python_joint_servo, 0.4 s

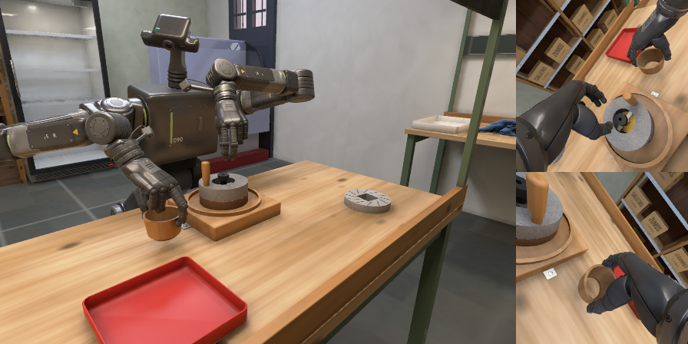R joints 73 79 -55 124 78 -64 19, 454 -292 77, 1 0 -100, 89 45 1, 77, tips 15 0 126, 24 91 126, 6 92 125, -10 43 56, -22 42 51. L joints 115 13 -81 113 73 -87 76, 417 -79 181, 0 0 -100, -91 42 0, 40, tips 15 -19 124, 24 -74 125, 6 -75 126, -10 -40 66, -21 -39 59. Torso joints 179. Base. Camera 1059 -586 394, -68 66 -31, 70 72 1
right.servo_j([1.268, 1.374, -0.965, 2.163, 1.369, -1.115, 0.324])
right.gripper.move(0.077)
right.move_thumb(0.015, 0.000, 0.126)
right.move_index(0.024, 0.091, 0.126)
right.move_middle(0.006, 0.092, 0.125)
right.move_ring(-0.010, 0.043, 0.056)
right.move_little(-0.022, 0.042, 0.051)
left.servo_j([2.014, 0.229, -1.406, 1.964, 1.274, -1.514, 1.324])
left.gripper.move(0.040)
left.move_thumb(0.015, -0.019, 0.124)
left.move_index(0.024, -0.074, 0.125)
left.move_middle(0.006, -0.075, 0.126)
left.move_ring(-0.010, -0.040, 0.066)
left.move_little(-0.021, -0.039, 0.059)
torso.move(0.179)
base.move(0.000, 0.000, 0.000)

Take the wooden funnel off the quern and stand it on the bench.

right.servo_j([1.193, 1.420, -0.999, 2.258, 1.291, -1.041, 0.399])
right.gripper.move(0.061)
right.move_thumb(0.017, 0.027, 0.127)
right.move_index(0.022, 0.074, 0.125)
right.move_middle(0.006, 0.076, 0.123)
right.move_little(-0.021, 0.041, 0.051)
left.servo_j([2.014, 0.228, -1.407, 1.963, 1.273, -1.513, 1.323])
left.move_middle(0.006, -0.074, 0.125)
